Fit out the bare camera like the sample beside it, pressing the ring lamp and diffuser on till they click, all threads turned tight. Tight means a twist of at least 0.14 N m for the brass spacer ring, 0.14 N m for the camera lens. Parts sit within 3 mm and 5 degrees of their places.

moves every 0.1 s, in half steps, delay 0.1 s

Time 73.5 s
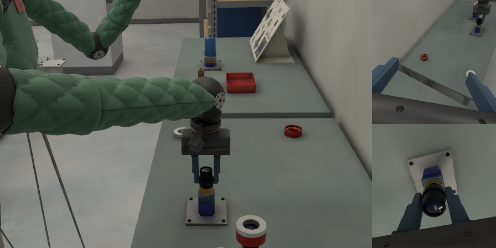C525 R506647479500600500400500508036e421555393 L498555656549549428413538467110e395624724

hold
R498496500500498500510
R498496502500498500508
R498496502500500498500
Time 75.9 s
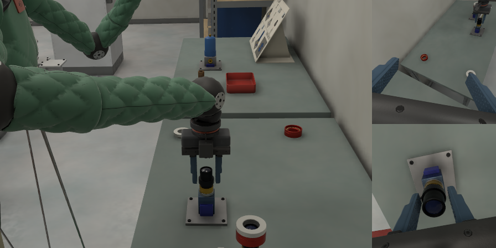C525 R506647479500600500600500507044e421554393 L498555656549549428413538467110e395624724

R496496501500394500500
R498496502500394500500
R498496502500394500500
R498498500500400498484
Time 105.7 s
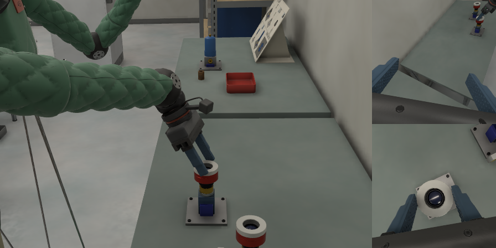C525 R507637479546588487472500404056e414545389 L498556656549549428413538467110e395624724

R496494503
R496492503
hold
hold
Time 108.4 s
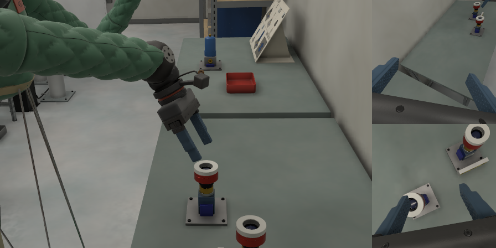C525 R504616462545587481471494405080e400526385 L498555656549549428414538467110e395624724

R489462455496500499500
R491470467
R493476477498500500500
R495486487
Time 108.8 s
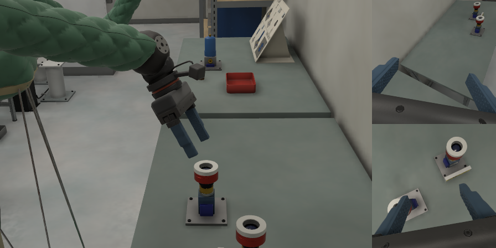C525 R502609452545587478471491405080e391515385 L498555656549549428413538467110e395624724

hold
hold
hold
hold
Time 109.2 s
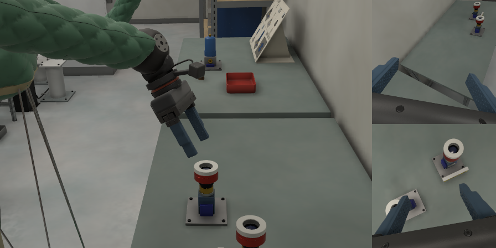C525 R502608451545587478471491405080e389514385 L498555656549549428413538467110e395624724

hold
hold
hold
hold
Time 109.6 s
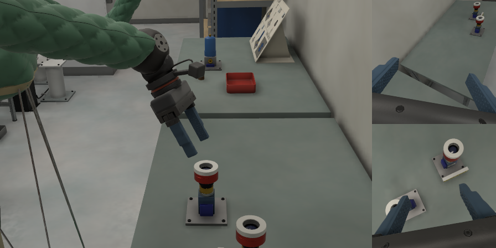C525 R502608451545587478471491405080e389514385 L498555656549549428413538467110e395624724

hold
hold
hold
hold
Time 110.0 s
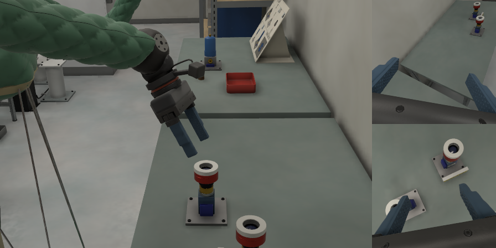C525 R502608451545587478471491405080e389514385 L498555656549549428413538467110e395624724

done
